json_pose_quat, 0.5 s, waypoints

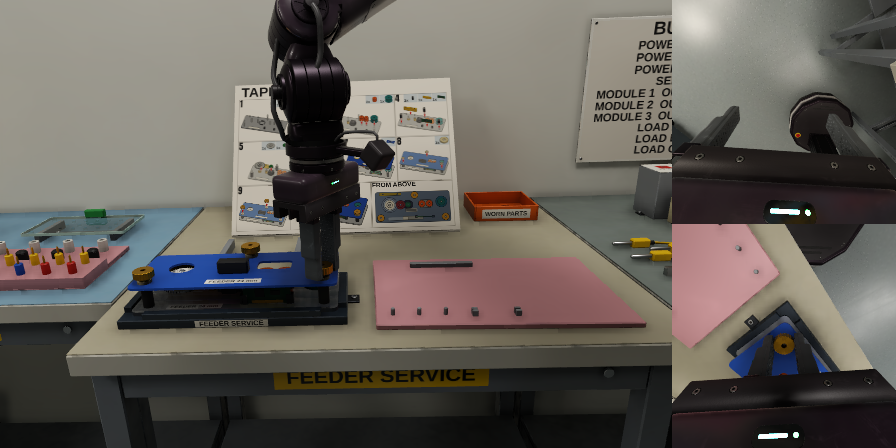R 379 -137 68, 0 0 -100, -11 99 0, 25. L 486 356 158, 0 0 -100, 0 -100 0, 110. Base. Camera -14 278 307, 63 -71 -31, -76 -65 -4
{"right": {"position": [0.379, -0.137, 0.068], "rotation": [0.001, 0.056, -0.998, 0.001], "gripper": 0.025}, "left": {"position": [0.486, 0.356, 0.158], "rotation": [0.001, 1.000, 0.000, -0.001], "gripper": 0.110}, "base": [0.000, 0.000, 0.000]}

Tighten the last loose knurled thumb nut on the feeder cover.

{"right": {"position": [0.378, -0.136, 0.067], "rotation": [0.002, -0.474, -0.880, 0.001], "gripper": 0.000}}
